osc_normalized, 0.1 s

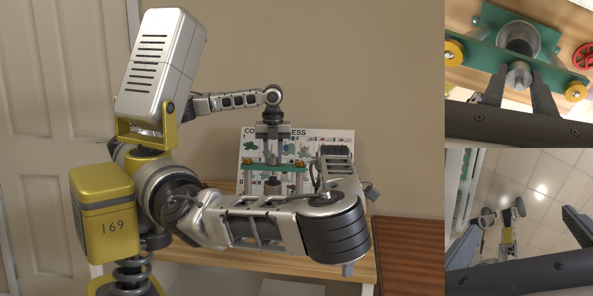R 330 -270 215, 0 0 -100, -7 -100 0, 110. L 528 262 237, 0 -1 -100, 83 -56 1, 31. Base. Camera -223 -931 720, 41 86 -30, 90 -44 -3

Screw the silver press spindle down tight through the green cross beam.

[0.000, 0.000, 0.000, 0.000, 0.000, 0.000, -1.00, -0.001, 0.000, -0.002, 0.005, 0.000, -0.321, 0.62, 0.000, 0.000, 0.000]
